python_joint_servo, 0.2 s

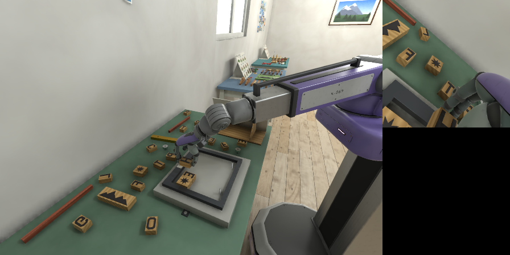R joints -22 80 100 -29 -54 52, 690 193 96, 0 0 -100, 95 -32 0, 40, tips 15 17 122, 23 72 123, 6 72 123, -8 29 65, -17 31 56. Torso joints 714. Base. Camera 586 726 536, 13 -87 -48, -99 -15 -1
arm.servo_j([-0.382, 1.402, 0.100, -0.504, -0.946, 0.914])
arm.gripper.move(0.040)
arm.move_thumb(0.015, 0.017, 0.122)
arm.move_index(0.023, 0.072, 0.123)
arm.move_middle(0.006, 0.072, 0.123)
arm.move_ring(-0.008, 0.029, 0.065)
arm.move_little(-0.017, 0.031, 0.056)
torso.move(0.714)
base.move(0.000, 0.000, 0.000)

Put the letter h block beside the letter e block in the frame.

arm.servo_j([-0.383, 1.401, 0.103, -0.504, -0.947, 0.914])
arm.gripper.move(0.025)
arm.move_thumb(0.016, 0.037, 0.117)
arm.move_index(0.023, 0.062, 0.121)
arm.move_middle(0.006, 0.060, 0.119)
arm.move_ring(-0.008, 0.029, 0.064)
arm.move_little(-0.016, 0.030, 0.058)
base.move(-0.023, -0.010, -0.001)
